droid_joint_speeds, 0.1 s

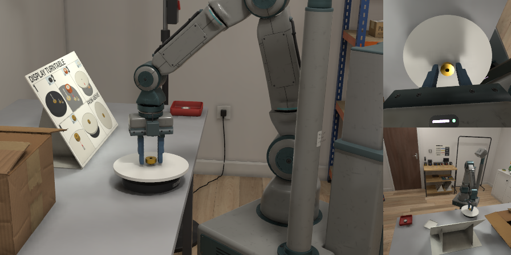R joints -26 8 5 125 -1 47 63, 380 187 69, 0 0 -100, -53 -85 0, 38. Torso joints 330. Base. Camera -662 1036 580, 69 -66 -30, -69 -73 2

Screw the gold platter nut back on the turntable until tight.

[0.19, 0.00, 0.20, 0.00, -0.02, -0.01, -2.07, 0.66, 0.000, 0.000, 0.000, 0.00]
